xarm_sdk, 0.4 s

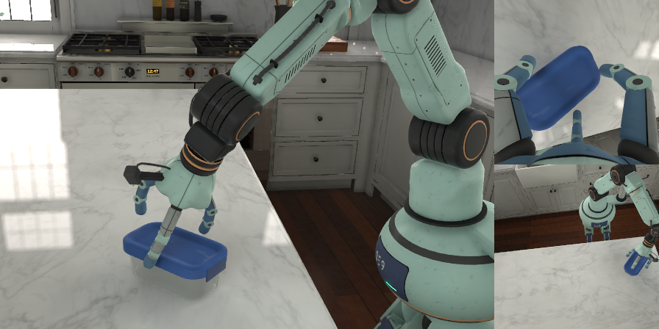R 549 151 1012, 35 -34 -88, -28 -93 25, 117, tips 0 -74 146, 41 23 147, -67 40 146. Camera 571 919 1421, -19 -91 -36, -98 18 4
arm.set_servo_cartesian([549.1, 150.5, 1012.1, 164.2, -24.5, -9.9])
arm.set_gripper_position(699)
arm.move_thumb(0.0, -73.5, 146.3)
arm.move_index(41.0, 23.4, 147.0)
arm.move_middle(-67.3, 40.4, 146.2)

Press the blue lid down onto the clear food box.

arm.set_servo_cartesian([549.6, 150.7, 1024.6, 164.2, -24.4, -9.9])
arm.set_gripper_position(725)
arm.move_thumb(0.0, -68.5, 146.4)
arm.move_index(59.0, 34.1, 146.5)
arm.move_middle(-60.3, 35.6, 147.1)
